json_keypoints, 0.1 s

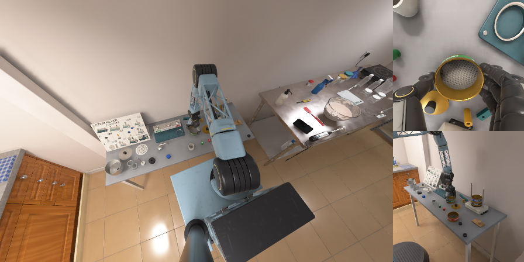R 684 -87 45, 0 0 -100, 93 37 0, 100, tips 0 -61 178, 30 55 179, 0 63 179, -30 55 179. Camera 3 177 1201, 48 -20 -85, -39 -92 0
{"arm": {"points": [683.7, -86.5, 164.6, 627.7, -109.0, 44.7, 739.4, -64.1, 44.5], "thumb": [0.0, -61.0, 177.8], "index": [30.3, 54.6, 178.9], "middle": [0.0, 62.6, 178.8], "ring": [-30.3, 55.1, 179.1]}}

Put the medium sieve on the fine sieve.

{"arm": {"points": [682.4, -87.0, 167.3, 633.7, -106.5, 47.2, 731.6, -67.2, 47.4], "thumb": [0.0, -47.8, 177.7], "index": [30.3, 48.3, 178.8], "middle": [0.0, 54.7, 178.9], "ring": [-30.3, 48.7, 179.1]}}
